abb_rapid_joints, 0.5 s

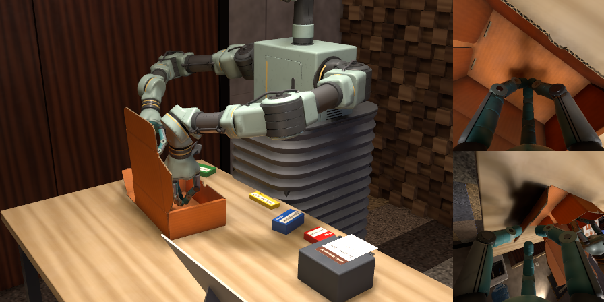R joints 59 76 -70 128 -114 52 139, 441 -248 87, 40 53 -75, 10 79 61, 26, tips 0 -22 147, 18 10 147, -18 10 147. L joints 90 21 -101 92 124 -84 59, 486 27 47, -12 -19 -98, -84 55 0, 0, tips 0 6 147, 7 -5 147, -6 -5 148. Torso joints 295. Base. Camera 1166 1147 657, -56 -76 -34, -80 60 -1
T_ROB_R: MoveAbsJ [58.9,76.4,-69.8,127.7,-113.6,52.2,139.4], vmax, fine, tool0;
T_ROB_R: g_MoveTo 26.2;
T_ROB_R: Set_thumb [0.0,-21.5,146.6];
T_ROB_R: Set_index [18.2,10.4,146.5];
T_ROB_R: Set_middle [-18.0,10.4,146.5];
T_ROB_L: MoveAbsJ [89.8,21.0,-100.9,91.7,124.2,-84.4,59.1], vmax, fine, tool0;
T_ROB_L: g_MoveTo 0.0;
T_ROB_L: Set_thumb [0.0,6.3,147.0];
T_ROB_L: Set_index [6.9,-4.7,147.0];
T_ROB_L: Set_middle [-6.4,-4.5,147.6];
Set_torso [295.3];
Set_base [0.0,0.0,0.0];

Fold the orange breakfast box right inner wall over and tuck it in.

T_ROB_R: MoveAbsJ [58.9,76.1,-69.8,127.8,-114.1,52.4,139.9], vmax, fine, tool0;
T_ROB_R: g_MoveTo 26.6;
T_ROB_R: Set_thumb [0.0,-21.9,146.5];
T_ROB_R: Set_index [18.7,10.5,146.7];
T_ROB_R: Set_middle [-18.6,10.6,146.7];
T_ROB_L: MoveAbsJ [89.6,21.2,-100.9,91.8,124.0,-84.4,58.9], vmax, fine, tool0;
T_ROB_L: Set_thumb [0.0,2.7,145.0];
T_ROB_L: Set_index [1.9,-2.3,144.3];
T_ROB_L: Set_middle [-1.4,-2.5,143.6];
